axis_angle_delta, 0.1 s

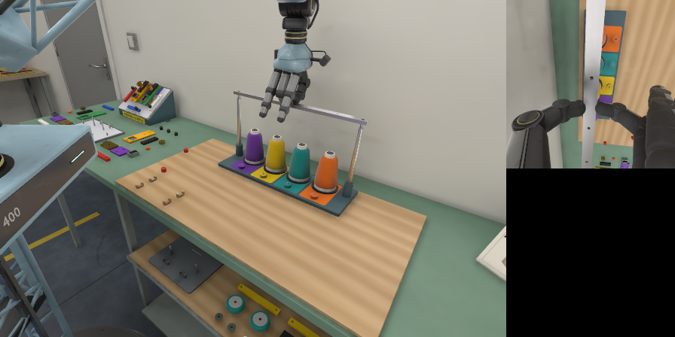R 680 440 265, 4 5 -100, -64 -77 -6, 14, tips 0 -20 158, 30 108 170, 0 17 160, -30 108 170. Base. Camera 531 -416 526, 3 87 -49, 100 -3 2

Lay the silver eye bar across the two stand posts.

position: 0.0 0.0 -0.8; gripper: 0.0; thumb: 0.0 1.2 -0.7; index: 0.0 0.0 0.0; middle: 0.0 -1.9 -1.1; ring: 0.0 0.0 0.0
base: 0.0 0.0 0.0
